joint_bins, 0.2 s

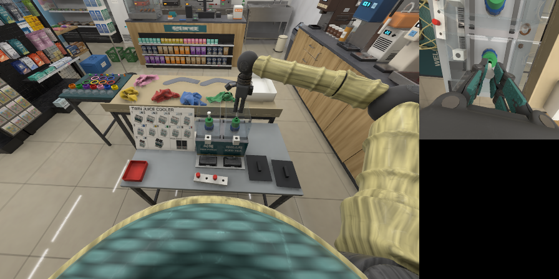R joints 96 42 88 103 -85 -91 -16, 744 -140 344, -1 0 -100, 97 -22 -1, 15. Torso joints 695. Base. Head 1 50. Camera 127 1 819, 64 2 -77, 3 -100 0

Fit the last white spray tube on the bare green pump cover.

128 128 128 127 128 128 128 17 128 128 128 128 128 128
